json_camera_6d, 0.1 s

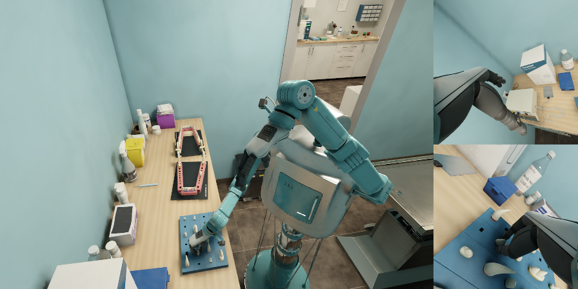R -91 513 1118, 1 81 58, -99 10 -13, 2, tips 15 34 125, 16 59 126, 6 44 71. L 97 76 605, -5 84 54, 68 -37 63, 96, tips 15 12 123, 21 -106 124, 4 -106 125. Base. Camera 1108, -1 -81 -58
{"right": {"position": [-0.091, 0.513, 1.118], "rotation": [0.166, 0.571, -0.804, -0.986, 0.101, -0.132], "gripper": 0.002, "thumb": [0.015, 0.034, 0.125], "index": [0.016, 0.059, 0.126], "middle": [0.006, 0.044, 0.071]}, "left": {"position": [0.097, 0.076, 0.605], "rotation": [-0.727, -0.400, 0.558, 0.685, -0.365, 0.631], "gripper": 0.096, "thumb": [0.015, 0.012, 0.123], "index": [0.021, -0.106, 0.124], "middle": [0.004, -0.106, 0.125]}, "base": [0.000, 0.000, 0.000]}

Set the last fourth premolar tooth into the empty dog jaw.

{"right": {"position": [-0.091, 0.514, 1.118], "rotation": [0.167, 0.572, -0.803, -0.986, 0.103, -0.131], "gripper": 0.000, "thumb": [0.016, 0.043, 0.122], "index": [0.018, 0.050, 0.124], "middle": [0.006, 0.044, 0.068]}, "left": {"position": [0.096, 0.076, 0.604], "rotation": [-0.727, -0.400, 0.558, 0.685, -0.365, 0.631], "gripper": 0.096, "thumb": [0.015, 0.012, 0.123], "index": [0.021, -0.106, 0.124], "middle": [0.004, -0.106, 0.125]}, "base": [0.000, 0.000, 0.000]}
